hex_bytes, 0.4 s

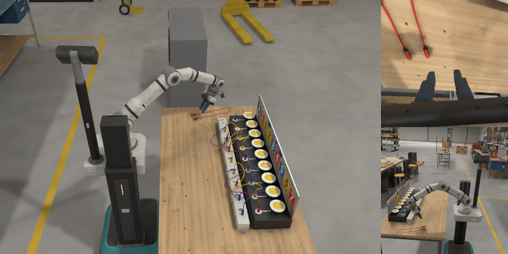R 96 1371 1949, -45 87 -19, 36 -1 -93, 32. Base. Camera 1480, 1 62 79, 100 -1 0

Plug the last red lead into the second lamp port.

8E66499CC7F06927E9B5F800800800
